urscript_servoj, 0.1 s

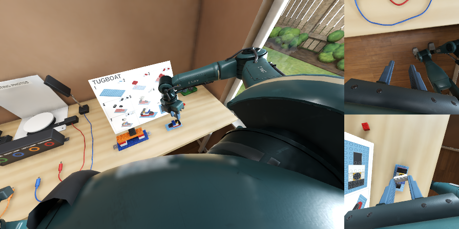R joints 77 58 -101 107 -104 84 130, 390 -302 861, -12 -17 -98, -97 -20 15, 31. L joints 94 77 -124 132 70 -67 -153, 295 299 869, 0 -2 -100, -52 -85 2, 38. Torso joints 429. Base. Head -38 51. Camera 90 -47 1352, 50 -39 -77, -61 -79 0
servoj([1.3515, 1.0074, -1.7547, 1.8753, -1.8094, 1.4676, 2.2742]) # right
rq_move(183) # right
servoj([1.6417, 1.3379, -2.1684, 2.2975, 1.2252, -1.1615, -2.6667]) # left
rq_move(168) # left
set_torso([0.429])
set_base([0.000, 0.000, 0.0000])
set_head([-0.6577, 0.8823])

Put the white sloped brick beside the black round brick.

servoj([1.3232, 0.9494, -1.7225, 1.8064, -1.7512, 1.4963, 2.5255]) # right
rq_move(255) # right
set_base([0.000, 0.000, 0.0001])
